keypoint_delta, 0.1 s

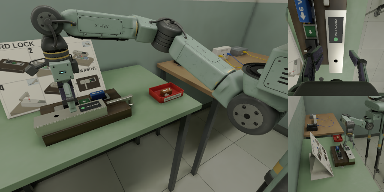R -243 292 430, 0 100 0, 52 0 -85, 78. Base. Camera 1239, 1 53 85, 100 -2 0

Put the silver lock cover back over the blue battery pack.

R500505500 B500500500
